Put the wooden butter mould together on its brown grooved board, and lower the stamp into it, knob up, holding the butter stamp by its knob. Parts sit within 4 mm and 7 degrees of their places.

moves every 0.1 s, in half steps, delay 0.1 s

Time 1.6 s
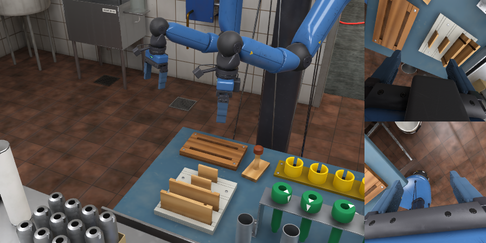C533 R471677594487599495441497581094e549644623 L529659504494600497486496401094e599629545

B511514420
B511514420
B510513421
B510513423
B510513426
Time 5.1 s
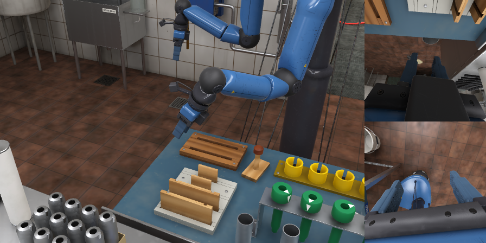C533 R494677665487599504509497600094e572644636 L500673490458589520449496414032e587641523

L530582400513488513500
L524572424510492508500
L517558450506494506500
L508538474
L502518492
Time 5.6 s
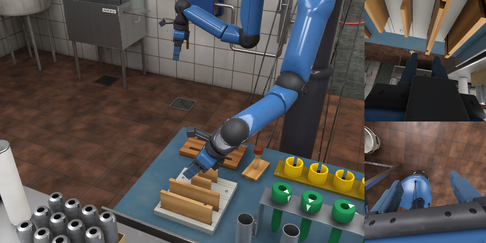C533 R494677665487599505509497600094e572644636 L506693468448582525457500410032e588640515

hold
hold
hold
L500500500
L502502499
L501506495
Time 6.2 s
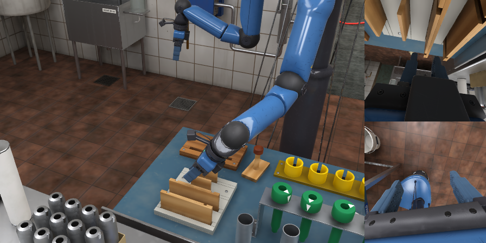C533 R494677665487599505509497600094e572644636 L506694468448582525457500410032e588640515

L502514492502500499500
L505530492
L503546493
L502554496
L502552499
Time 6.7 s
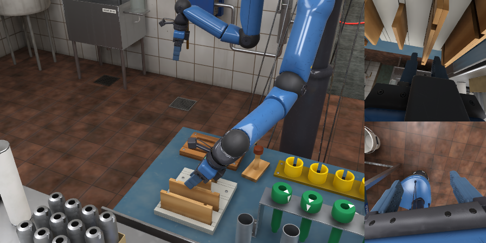C533 R494677665487599505509497600094e572644636 L507701467449582525457501410032e587639513

L500536500
L500518500500498500468
L500506500
hold
hold
